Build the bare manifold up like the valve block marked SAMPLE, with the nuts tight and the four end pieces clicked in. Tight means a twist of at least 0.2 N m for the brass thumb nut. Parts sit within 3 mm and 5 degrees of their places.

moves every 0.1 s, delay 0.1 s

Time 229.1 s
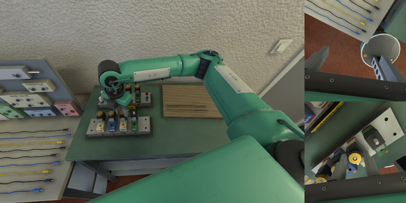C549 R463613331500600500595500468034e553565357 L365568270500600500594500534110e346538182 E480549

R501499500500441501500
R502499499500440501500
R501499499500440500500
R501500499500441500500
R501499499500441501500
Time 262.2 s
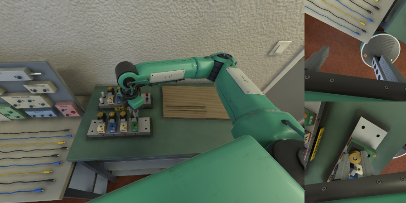C549 R476614332499600499558500419023e567567356 L365570270500600500594500534110e345540182 E480549

R503499500500560499500
R503499500500560499500
R503499500500560499500e498500500
R503499500500560499500
R503499499499560499500
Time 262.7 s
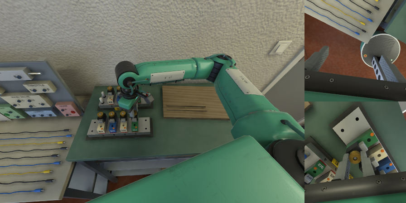C549 R476614332499600500452499412023e567569356 L365570270500600500594500534110e345540182 E480549

R503499499499559499500
R503499499499559499500
R502499499499560499500e498501500
R502499499499560499500
R502499499500560499500
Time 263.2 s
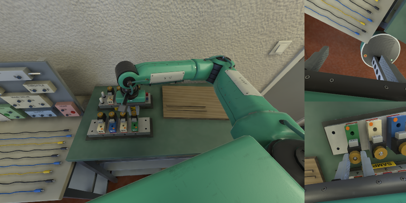C549 R476614332499600499400500504023e566570355 L365570270500600500594500534110e345540182 E480549

R502499499500559499500
R502499499499554499500
R501499499499534499500
R501499499499513499500
hold
